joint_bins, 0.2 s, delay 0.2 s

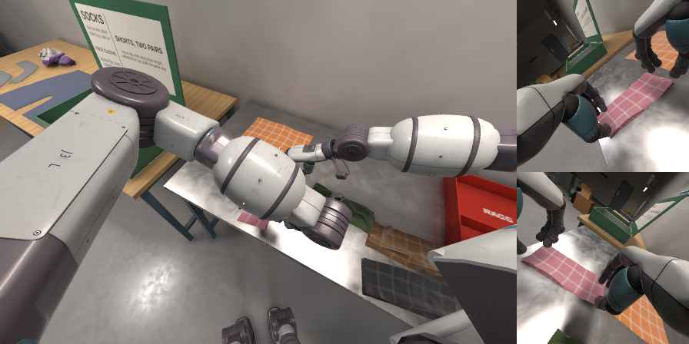R joints 81 78 -91 125 70 -26 -3, 525 -244 97, 8 11 -99, 61 78 14, 29, tips 21 33 153, 30 83 154, 6 83 155. L joints 102 -5 -118 123 61 -115 168, 389 -119 98, 11 9 -99, -80 -58 -14, 30, tips 21 -33 153, 30 -83 154, 6 -83 155. Torso joints 513. Base. Head -14 54. Camera 162 -19 674, 56 -14 -81, -25 -97 0

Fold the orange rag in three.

141 119 126 121 138 114 127 63 128 128 128 128 128 128 128 128 128 136 138 133 126 131 139 115 64 128 128 128 128 128 128 128 128 128 129 128 128 128 128 128
